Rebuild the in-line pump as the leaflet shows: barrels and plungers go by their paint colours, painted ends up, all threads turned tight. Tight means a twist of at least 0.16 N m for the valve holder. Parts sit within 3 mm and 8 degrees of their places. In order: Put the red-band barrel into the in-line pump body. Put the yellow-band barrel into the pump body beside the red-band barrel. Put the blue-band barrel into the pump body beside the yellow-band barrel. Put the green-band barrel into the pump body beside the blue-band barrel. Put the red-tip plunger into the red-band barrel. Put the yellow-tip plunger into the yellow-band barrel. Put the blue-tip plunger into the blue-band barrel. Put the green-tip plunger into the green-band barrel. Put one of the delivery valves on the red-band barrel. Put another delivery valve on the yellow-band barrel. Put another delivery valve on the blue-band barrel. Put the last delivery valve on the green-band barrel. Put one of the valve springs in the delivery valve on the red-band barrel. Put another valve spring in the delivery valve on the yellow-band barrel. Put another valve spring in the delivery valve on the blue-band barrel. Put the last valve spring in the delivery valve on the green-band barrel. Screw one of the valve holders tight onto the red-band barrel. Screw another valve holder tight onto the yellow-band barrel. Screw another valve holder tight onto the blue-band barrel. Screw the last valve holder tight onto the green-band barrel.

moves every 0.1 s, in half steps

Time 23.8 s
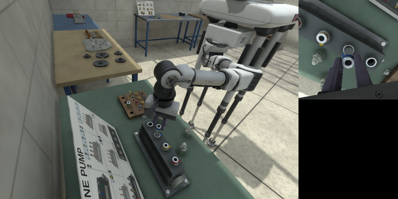C540 R518608336501600498406502533021e600566370

R500542502
R500540502
R500530500
R500518500
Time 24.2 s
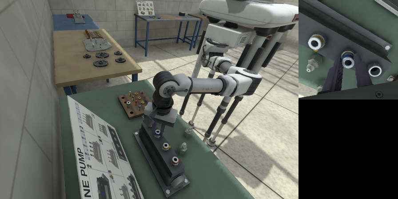C540 R518616336501600498406502533021e601570369

R500508500
hold
hold
R500500500500500500515
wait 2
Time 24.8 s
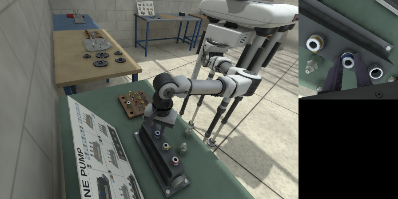C540 R518617336501600498406501533021e601570369

hold
hold
hold
R500494500
R500482500
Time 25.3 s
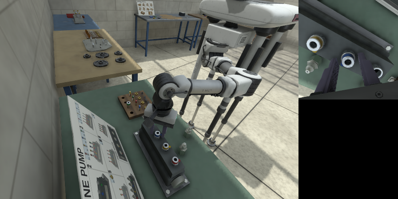C540 R518617336501600498406501533036e601570369

R493472511
R483470531
R469476554
R456486576e471496502
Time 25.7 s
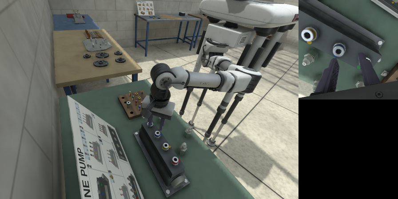C540 R515611343501600498406501533036e599567369

R447498588
R446510592
R446516592502500500500
R447518590
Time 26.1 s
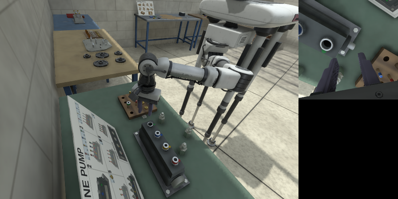C540 R504612360501600498406502533036e591567370

R447522590
R448526591
R449530589
R449534587502500502500
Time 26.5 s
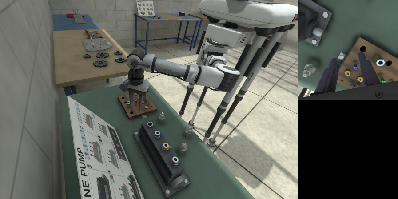C540 R491618382501600498406501533036e579569372

R452540583
R456546576
R466550558
R480552532
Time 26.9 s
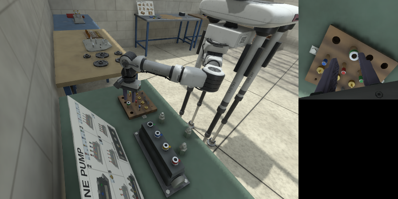C540 R482628398500600499406500533036e568573376

R493544515
R497532503
R500518500
hold
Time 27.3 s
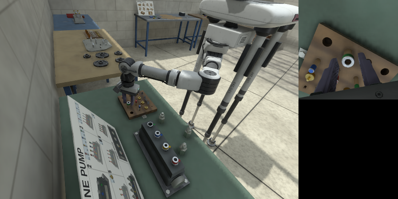C540 R480635399500600499406500533036e567577376

hold
hold
R500500500500502500477
hold
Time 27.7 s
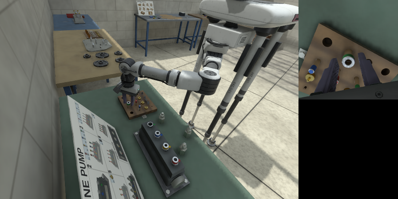C540 R480635399500600499406500534036e567577376

R500500500500500500500
hold
hold
hold
